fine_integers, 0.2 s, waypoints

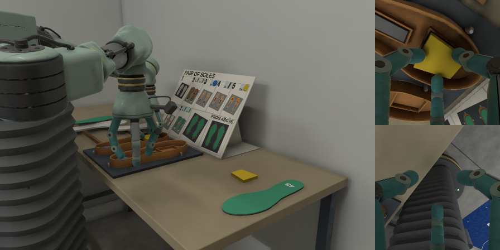R 440 -119 929, -1 0 -100, -69 -72 1, 56, tips 0 -36 147, 31 18 147, -31 18 147. L 389 323 850, 0 1 -100, -15 99 1, 40, tips 0 29 147, 24 -13 146, -24 -14 147. Base. Camera 603 -780 1176, -6 96 -26, 100 6 -1
44017,-11906,92903,29085,-11716,-50,5563,0,-3579,14652,3111,1798,14654,-3103,1769,14692,38856,32300,85009,-2364,31306,88,3988,0,2891,14666,2357,-1319,14614,-2388,-1440,14651,0,0,0

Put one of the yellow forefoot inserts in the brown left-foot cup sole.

44000,-11918,92910,29085,-11718,-47,5551,0,-3589,14650,3123,1800,14648,-3072,1749,14683,38888,32259,84981,-2433,31248,47,2522,0,2434,14561,1838,-1046,14429,-1744,-953,14411,1,-2,1
